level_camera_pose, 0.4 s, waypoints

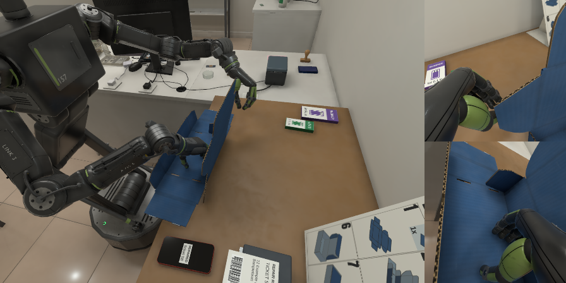R -96 592 483, -1 100 1, 76 0 65, 57, tips 15 11 124, 21 82 125, 4 83 125, -12 82 122, -28 85 109. L 85 473 636, -13 87 -48, -94 4 33, 5, tips 14 -37 124, 21 -57 125, 4 -57 125, -12 -58 121, -28 -60 110. Base. Camera 609, -4 72 69, 100 6 0
R476648371499600501576500565057t500500500i500500500m500500500r500500500l500500500 L521618409487587452406504533005t500500500i500500500m500500500r500500500l500500500 B500500500

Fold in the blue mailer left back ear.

R475653371494600500576504565064t501502500m500517503 L511618411487587452406504533005t501501501i500499499m500500501r500499500
